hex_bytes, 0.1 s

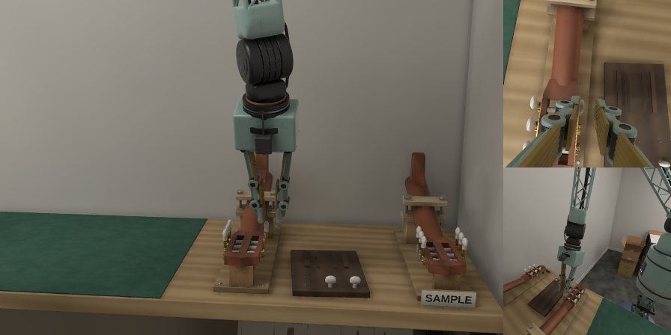R 41 376 1374, 5 94 33, 99 0 -15, 24. Camera 513, 0 20 98, 100 -1 0

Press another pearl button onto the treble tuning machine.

7C089B7CB794803931DD0
